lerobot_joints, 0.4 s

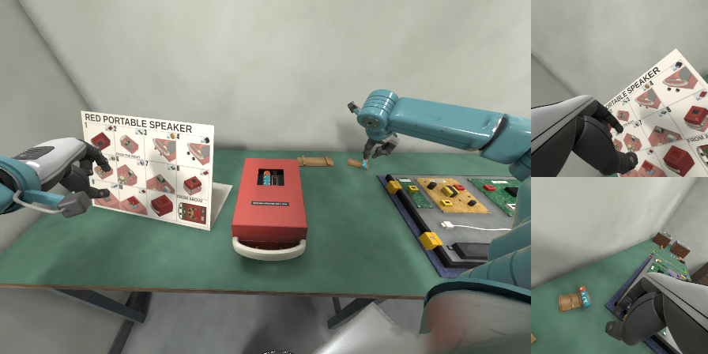R joints 106 85 -95 107 53 -103 133, 444 -582 126, 23 -8 -97, -34 -94 0, 5, tips 15 32 124, 15 61 125, 6 43 74. L joints 85 41 -58 129 34 -86 61, 559 116 241, 41 -9 -91, -89 19 -42, 23, tips 15 -20 124, 15 -73 125, 6 -43 74. Torso joints 205. Base. Head -29 43. Camera 185 -40 483, 64 -35 -68, -48 -88 0
{"right_j1.pos": 105.6, "right_j2.pos": 85.3, "right_j3.pos": -95.0, "right_j4.pos": 107.0, "right_j5.pos": 53.2, "right_j6.pos": -103.0, "right_j7.pos": 132.8, "right_grip.pos": 5, "right_thumb_x.pos": 15.3, "right_thumb_y.pos": 32.1, "right_thumb_z.pos": 123.9, "right_index_x.pos": 15.4, "right_index_y.pos": 61.2, "right_index_z.pos": 125.3, "right_middle_x.pos": 6.4, "right_middle_y.pos": 43.4, "right_middle_z.pos": 74.0, "left_j1.pos": 84.8, "left_j2.pos": 41.0, "left_j3.pos": -58.2, "left_j4.pos": 128.6, "left_j5.pos": 34.4, "left_j6.pos": -86.3, "left_j7.pos": 60.8, "left_grip.pos": 24, "left_thumb_x.pos": 15.4, "left_thumb_y.pos": -20.0, "left_thumb_z.pos": 124.1, "left_index_x.pos": 15.3, "left_index_y.pos": -73.4, "left_index_z.pos": 125.3, "left_middle_x.pos": 6.5, "left_middle_y.pos": -43.4, "left_middle_z.pos": 74.3, "t1.pos": 205.3, "forward.pos": 0.0, "left.pos": 0.0, "turn_left.pos": 0.0, "pan.pos": -28.6, "tilt.pos": 43.1}

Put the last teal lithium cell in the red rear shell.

{"right_j1.pos": 109.6, "right_j2.pos": 78.7, "right_j3.pos": -103.4, "right_j4.pos": 93.8, "right_j5.pos": 55.6, "right_j6.pos": -103.6, "right_j7.pos": 146.1, "right_grip.pos": 6, "right_thumb_x.pos": 15.4, "right_thumb_y.pos": 31.8, "right_thumb_z.pos": 123.9, "right_index_x.pos": 15.9, "right_index_y.pos": 61.5, "right_index_z.pos": 125.0, "right_middle_x.pos": 6.4, "right_middle_y.pos": 43.3, "right_middle_z.pos": 74.0, "left_j1.pos": 84.8, "left_j2.pos": 41.0, "left_j3.pos": -58.2, "left_j4.pos": 128.7, "left_j5.pos": 34.4, "left_j6.pos": -86.3, "left_j7.pos": 60.8, "left_grip.pos": 24, "left_thumb_x.pos": 15.2, "left_thumb_y.pos": -20.2, "left_thumb_z.pos": 124.1, "left_index_x.pos": 14.5, "left_index_y.pos": -73.4, "left_index_z.pos": 125.2, "left_middle_x.pos": 6.5, "left_middle_y.pos": -43.5, "left_middle_z.pos": 74.4, "t1.pos": 205.3, "forward.pos": 0.0, "left.pos": 0.0, "turn_left.pos": 0.0, "pan.pos": -28.6, "tilt.pos": 43.0}
